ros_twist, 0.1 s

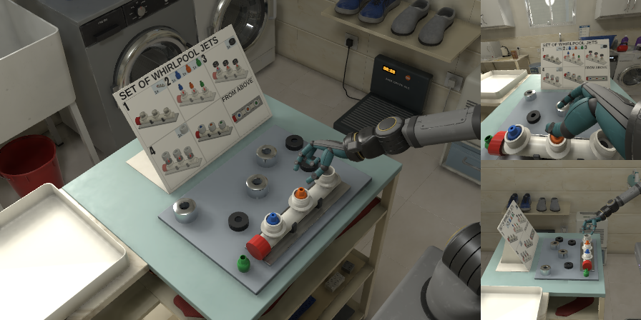R 462 -10 1008, 21 72 -67, 96 -27 1, 21, tips 12 16 104, 12 63 106, 5 36 57. Base. Camera -15 642 1849, 51 -49 -70, -73 -68 -6

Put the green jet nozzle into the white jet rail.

twist: {linear: {x: 0.000, y: 0.003, z: 0.022}, angular: {x: 0.00, y: 0.00, z: 0.00}}
gripper: {position: 0.024}
thumb: {thumb_x: 0.000, thumb_y: 0.000, thumb_z: 0.000}
index: {index_x: 0.000, index_y: 0.000, index_z: 0.000}
middle: {middle_x: 0.000, middle_y: 0.000, middle_z: 0.012}
cmd_vel: {linear: {x: 0.000, y: 0.000}, angular: {z: 0.00}}
